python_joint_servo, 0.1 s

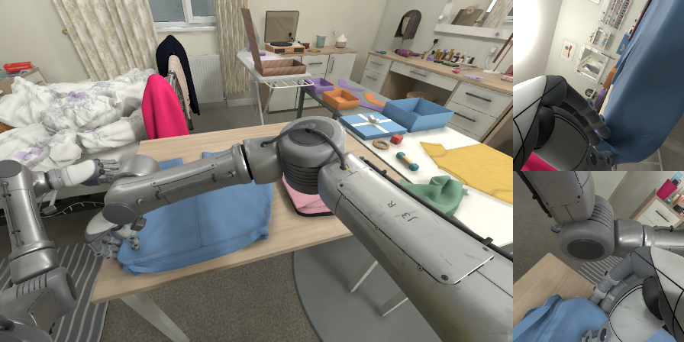R joints 100 -8 -84 84 98 -41 -9, 336 394 777, 0 -1 -100, -45 89 -1, 29, tips 14 23 135, 25 67 136, 6 69 135, -11 67 132. L joints 18 38 46 80 88 -91 -88, 596 609 764, 69 -19 -70, -35 76 -54, 15, tips 16 -33 134, 25 -63 136, 6 -63 135, -11 -63 131. Torso joints 551. Base. Camera 138 18 1259, 75 12 -65, 16 -99 0
right.servo_j([1.737, -0.140, -1.458, 1.471, 1.703, -0.708, -0.154])
right.gripper.move(0.029)
right.move_thumb(0.014, 0.023, 0.135)
right.move_index(0.025, 0.067, 0.136)
right.move_middle(0.006, 0.069, 0.135)
right.move_ring(-0.011, 0.067, 0.132)
left.servo_j([0.314, 0.666, 0.809, 1.396, 1.541, -1.586, -1.529])
left.gripper.move(0.015)
left.move_thumb(0.016, -0.033, 0.134)
left.move_index(0.025, -0.063, 0.136)
left.move_middle(0.006, -0.063, 0.135)
left.move_ring(-0.011, -0.063, 0.131)
torso.move(0.551)
base.move(0.000, 0.000, 0.000)

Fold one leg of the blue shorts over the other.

right.servo_j([1.730, -0.141, -1.461, 1.471, 1.702, -0.701, -0.157])
right.gripper.move(0.020)
right.move_thumb(0.014, 0.025, 0.135)
right.move_index(0.025, 0.061, 0.136)
right.move_middle(0.006, 0.064, 0.135)
right.move_ring(-0.011, 0.061, 0.132)
left.servo_j([0.315, 0.667, 0.808, 1.395, 1.541, -1.586, -1.529])
left.gripper.move(0.007)
left.move_thumb(0.017, -0.037, 0.134)
left.move_index(0.025, -0.058, 0.136)
left.move_middle(0.006, -0.058, 0.135)
left.move_ring(-0.011, -0.058, 0.131)
